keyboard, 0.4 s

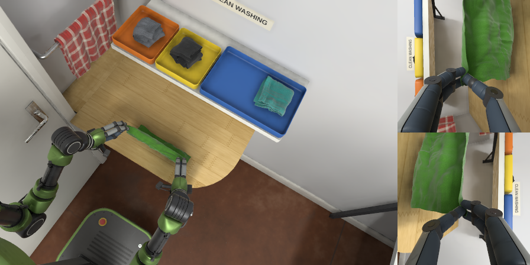R 50 1058 288, 4 31 95, 1 -95 31, 0, tips 0 -5 146, 12 4 147, -12 3 147. L -179 1057 418, 78 32 55, -26 95 -18, 0, tips 0 4 147, 12 -5 147, -12 -5 148. Base. Camera 1284, 11 93 36, 99 -11 0

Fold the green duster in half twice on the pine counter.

R> d22 r43 w3 i5 e1 L> d23 r44 w3 i3 e1 l3
